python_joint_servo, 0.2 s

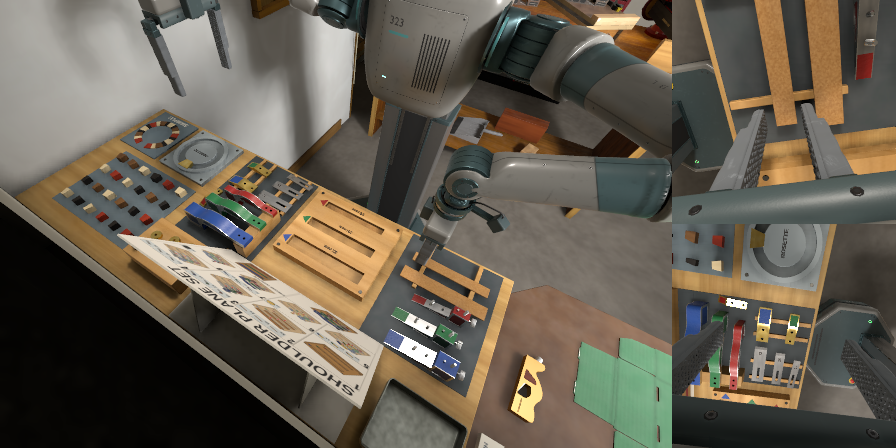R joints 131 67 -108 121 -66 99 -35, 449 -371 288, 0 0 -100, -100 1 0, 128. L joints 101 49 -114 132 -96 73 -8, 446 226 45, 0 0 -100, 100 -2 0, 38. Torso joints 729. Base. Camera 870 211 649, -51 -28 -81, -51 86 3
right.servo_j([2.279, 1.164, -1.879, 2.115, -1.157, 1.726, -0.614])
right.gripper.move(0.128)
left.servo_j([1.761, 0.850, -1.998, 2.312, -1.670, 1.275, -0.142])
left.gripper.move(0.038)
torso.move(0.729)
base.move(0.000, 0.000, 0.000)

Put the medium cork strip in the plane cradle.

left.servo_j([1.758, 0.848, -1.999, 2.312, -1.676, 1.274, -0.139])
